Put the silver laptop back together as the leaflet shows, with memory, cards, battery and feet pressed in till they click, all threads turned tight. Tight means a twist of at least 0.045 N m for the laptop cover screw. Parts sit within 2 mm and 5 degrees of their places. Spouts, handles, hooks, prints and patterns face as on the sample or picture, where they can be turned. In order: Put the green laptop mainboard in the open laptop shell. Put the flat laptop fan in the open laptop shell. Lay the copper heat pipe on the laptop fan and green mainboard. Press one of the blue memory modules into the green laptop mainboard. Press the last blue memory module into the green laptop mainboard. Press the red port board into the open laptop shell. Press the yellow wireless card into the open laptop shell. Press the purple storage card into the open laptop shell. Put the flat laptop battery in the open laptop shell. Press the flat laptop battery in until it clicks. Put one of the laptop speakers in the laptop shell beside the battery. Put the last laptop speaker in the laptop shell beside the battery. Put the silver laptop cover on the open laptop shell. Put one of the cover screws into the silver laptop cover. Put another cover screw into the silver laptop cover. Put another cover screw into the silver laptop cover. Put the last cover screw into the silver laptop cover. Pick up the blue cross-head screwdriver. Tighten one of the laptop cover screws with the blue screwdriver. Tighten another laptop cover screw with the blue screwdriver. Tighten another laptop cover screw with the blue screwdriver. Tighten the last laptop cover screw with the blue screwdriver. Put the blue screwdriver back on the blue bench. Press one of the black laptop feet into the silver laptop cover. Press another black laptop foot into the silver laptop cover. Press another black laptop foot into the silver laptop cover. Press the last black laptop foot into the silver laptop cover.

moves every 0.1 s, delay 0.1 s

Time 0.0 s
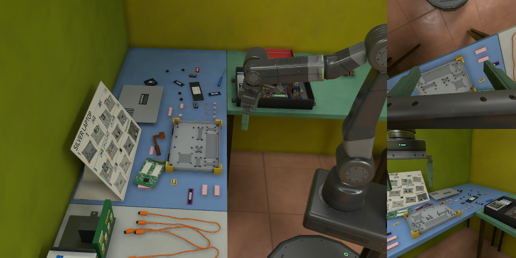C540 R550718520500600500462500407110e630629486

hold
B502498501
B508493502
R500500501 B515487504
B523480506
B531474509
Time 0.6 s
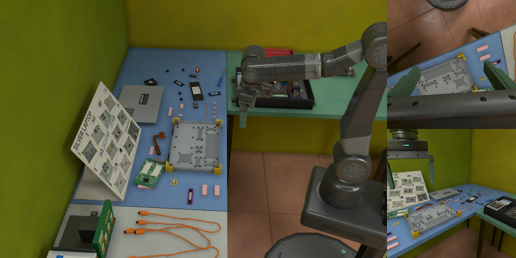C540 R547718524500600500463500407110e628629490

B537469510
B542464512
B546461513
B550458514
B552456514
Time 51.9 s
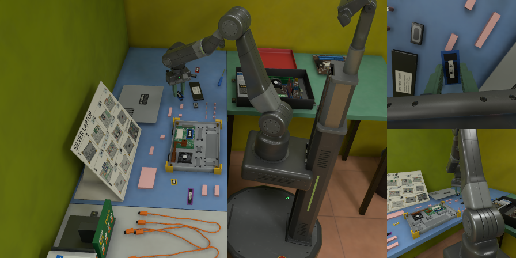C540 R483776635500600501410500456028e539660591

R503499447499513500500
R503499447499513500500
R503499447500513501500
R503500447500513501500
R503499447499513500500
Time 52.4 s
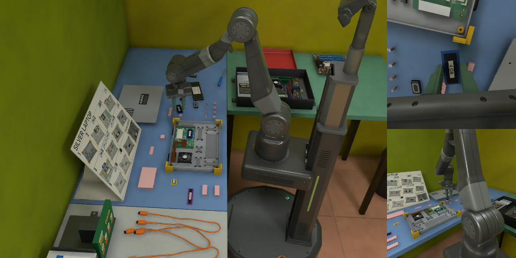C540 R484776607500600501402500479028e545655577

R503499448499513500500
R503500448499513500500
R503502453499512500500
R502504460499510500500
R501508475500506500500
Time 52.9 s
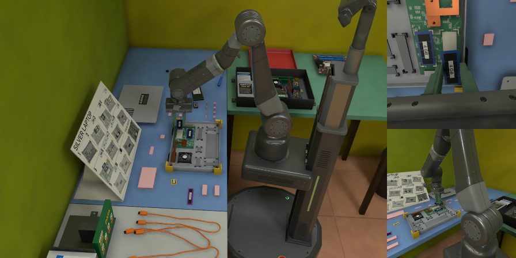C540 R485776580500600500400500502028e549653566

R501511489
R501508497499501500500
hold
hold
hold
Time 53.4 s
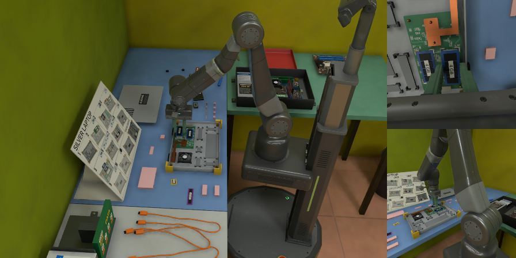C540 R485780575500600500400500506028e547654564

hold
hold
R500500502
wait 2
R501499500
hold
R501500500
R502502499
R502504499500499500500
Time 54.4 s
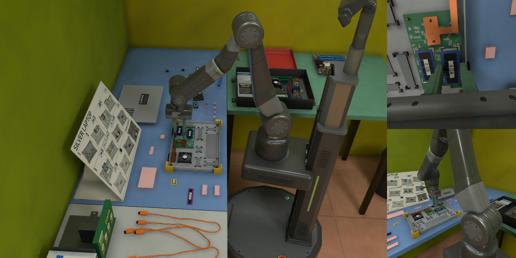C540 R485780576500600500400500506028e547654564

R502505500
R501505500
R500504500
R500503500
R500503500
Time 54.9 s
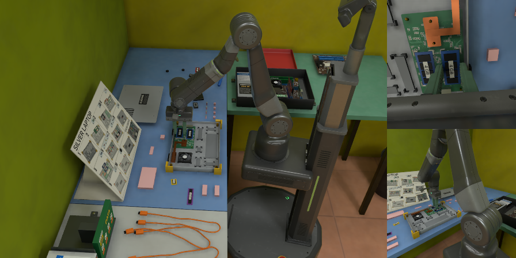C540 R485783575500600500400500506028e545655563

R501503500
R501504500
R501506500
R501509500500500500500
R501511500
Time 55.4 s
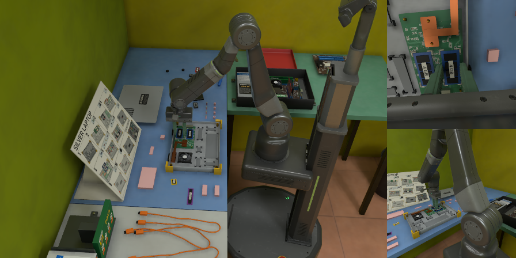C540 R485783575500600500400500506028e545655563

R501513500
R501515500
R501516500
hold
hold
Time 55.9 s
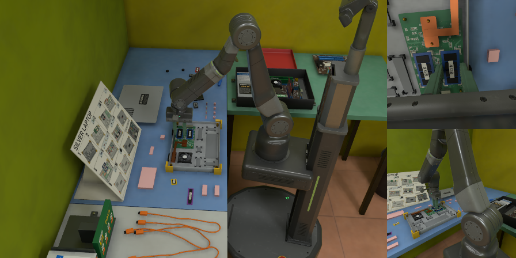C540 R485784575500600500400500505028e544655563

R500508500
R500502500
R501500500
R501499500500500500510
R501499500500500500504
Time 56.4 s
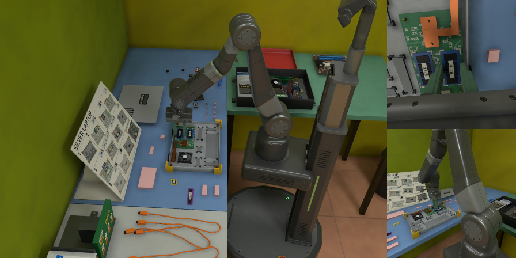C540 R485784575500600500400500506028e545655563

hold
hold
hold
hold
hold
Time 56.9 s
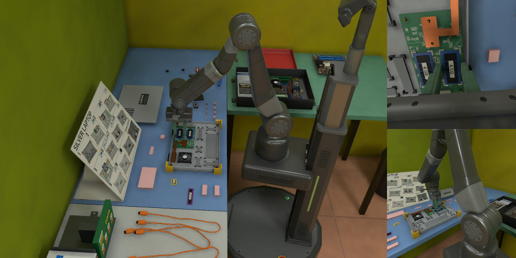C540 R485783575500600500400500506032e545655563

hold
R501490501
R501481505
R504480521
R506486539
R507492551
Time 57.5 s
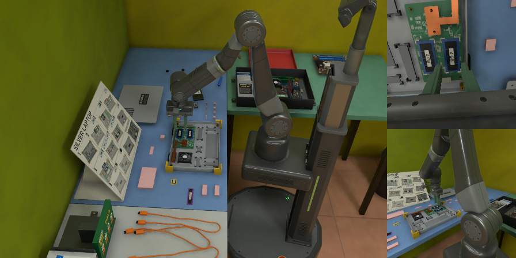C540 R486777581500600500400500505032e549653565

R508498554
R509500555
R509500556
R509500556
R509500555
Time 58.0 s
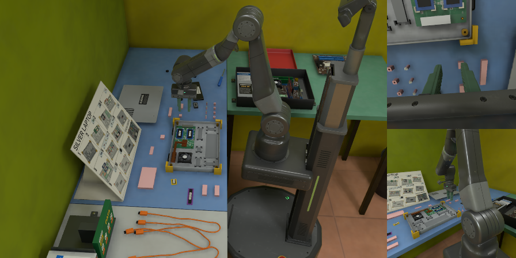C540 R490776610500600499400500506032e549653576

R508500555
R508500556
R509500556
R509500555
R509500554
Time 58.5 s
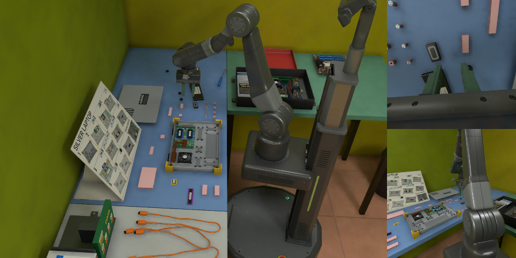C540 R495776640500600499400500505032e546657589

R508500554
R508499555
R509499555
R509499554
R508500554
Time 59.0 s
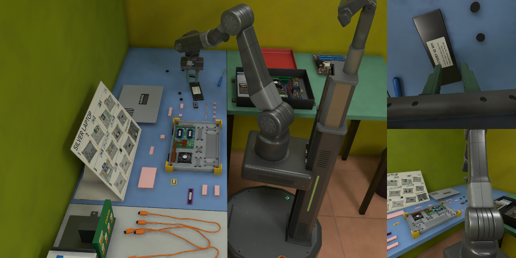C540 R499776670500600499400500506032e543664606

R508500554
R509499554
R509499554
R509500553
R508503549501501500500
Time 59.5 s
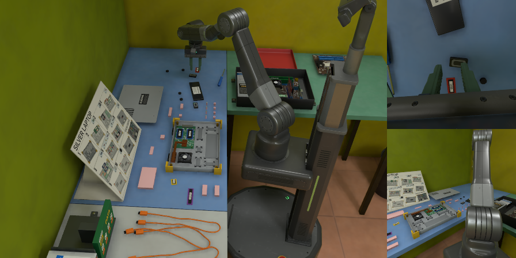C540 R504776699500600499400500506032e541675623

R507507542
R504511526
R502513511
R500508501
hold
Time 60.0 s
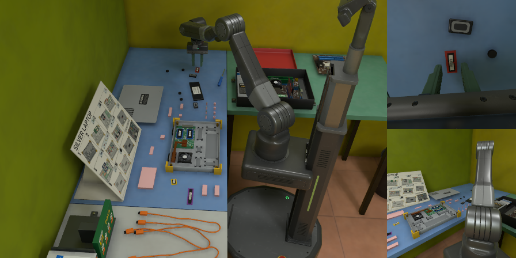C540 R506781715500600500400500506032e539686636

hold
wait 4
R501498498
hold
hold
hold
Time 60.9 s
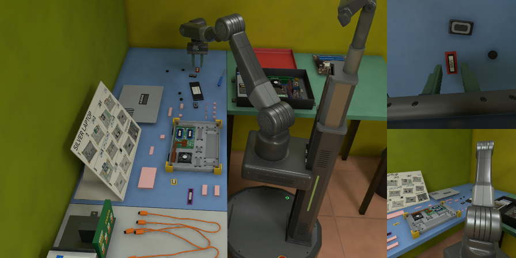C540 R506781714500600500400500506032e539686636

R501507500
R501514501
R501516501
R500513500
R500507499500500501500
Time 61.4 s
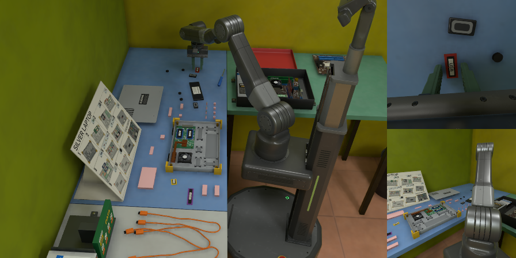C540 R506787715500600500400500506032e539688637

hold
hold
R501500499500500500468
hold
hold
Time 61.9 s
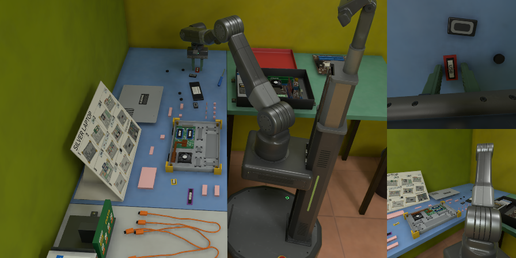C540 R506788715500600500400500506031e538689638

hold
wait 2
R500490499
R500480496
R501471484
R501470470
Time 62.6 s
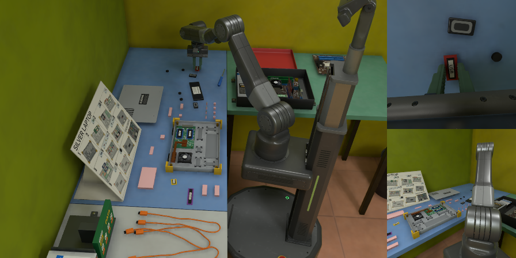C540 R506784715499600500400499506020e539687637

R500478456
R500491448
R501498444
R501499444
R501499444
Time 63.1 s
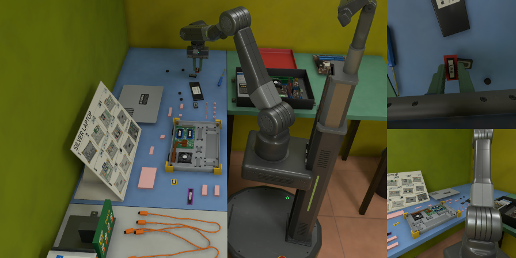C540 R506776692499600500400499506020e543671620

R501499444
R501499444
R500499444
R500499445
R501499444
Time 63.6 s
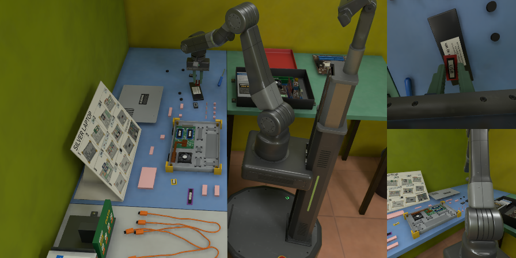C540 R506776663499600500400499506020e547660602

R501499444
R501499444
R500499445
R500499445
R500499445
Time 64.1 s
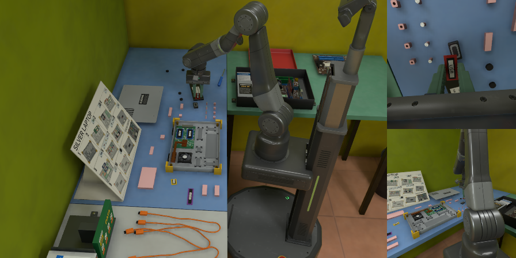C540 R506776633499600501400499506020e554653586

R501499444
R501499445
R500500445
R500500445
R500499445
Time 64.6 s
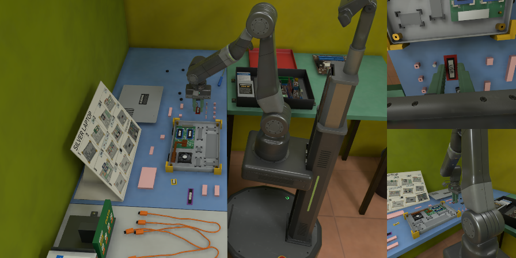C540 R506776604499600501400499506020e561650573

R500499445
R500500445
R500500445
R500499444
R499499444
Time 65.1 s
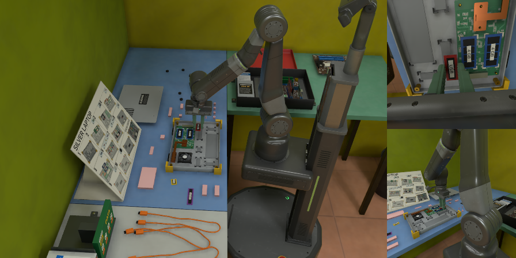C540 R506776575499600501400499506020e567648564

R499500445
R499500445
R499500445
R499502449
R499506456
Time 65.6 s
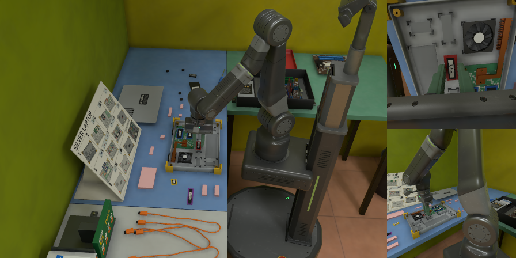C540 R506776545499600501400499506020e567649557

R499510472
R499512488
R499508497
hold
hold
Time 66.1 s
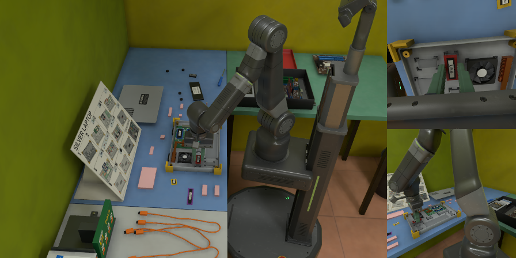C540 R505780532499600500400499506020e562651550

hold
hold
R500500502
R500501502
R500501502
R500500501
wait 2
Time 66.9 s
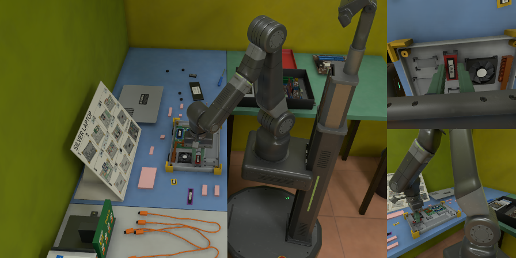C540 R505781533499600500400499506020e562651550

R500503501
R500507501500500499500
R500508500
R500505500
R501503501
R501503500
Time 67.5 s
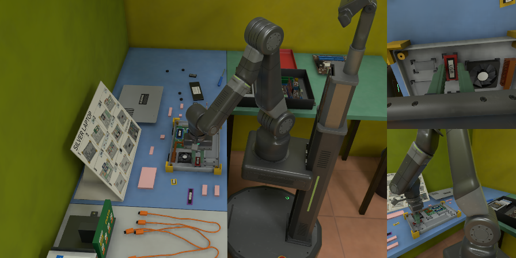C540 R505784533500600500400500506020e559652548

R501504500
R501505500
R500507501
R500508500
hold
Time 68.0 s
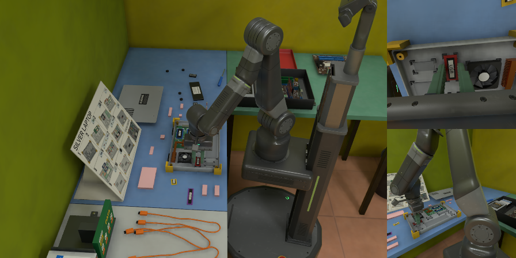C540 R505784533500600500400500506020e558652548

hold
R500504500
R501500500500500500510
R501499500500500500505
hold
hold
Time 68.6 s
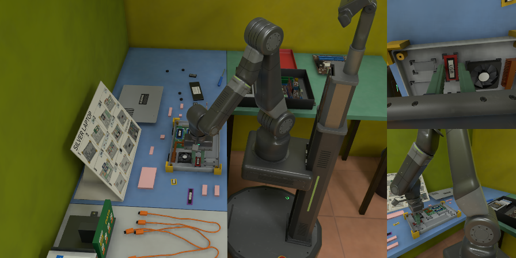C540 R505784533500600500400500506030e559652548

hold
hold
hold
hold
R500492501
R498485499500499500500
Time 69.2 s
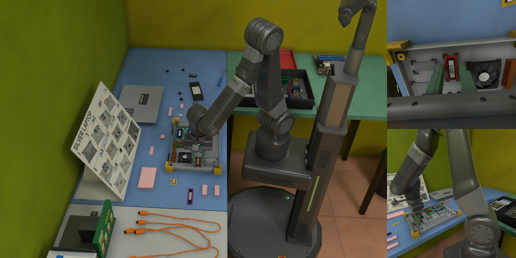C540 R505784532500600500400500506025e559652548

R491480492503498500500
R482481483506496500509
R474488475509495499500
R468496469511494500500
R466500467511493500500
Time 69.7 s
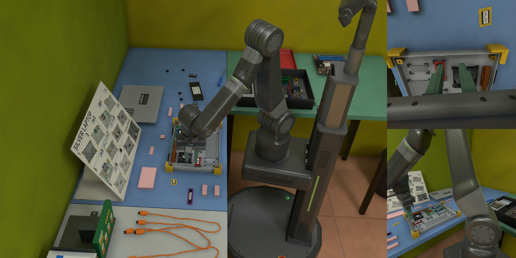C540 R496776524500599510400500500026e559652546

R467501468511493501500
R472504474509494501500
R480508481507495501500
R489511490
R496511496
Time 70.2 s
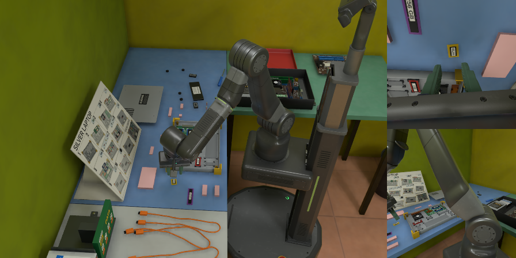C540 R482778510498596527401501489034e545662530

R499506500500500501500
hold
R501499500500500500500
hold
R501500501
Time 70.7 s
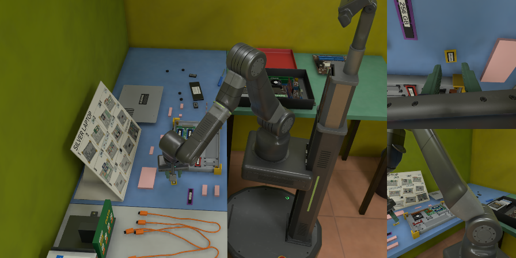C540 R481781510497596527401500489034e543663527

hold
R501501501
R500506501
R500513501
R501515501
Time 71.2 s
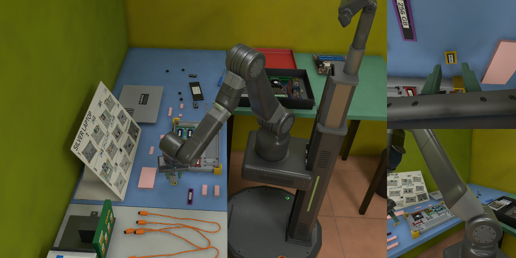C540 R481783510497596527401500489034e543664527

R501513501
R501507501
R501502501
hold
R501500501500500500466
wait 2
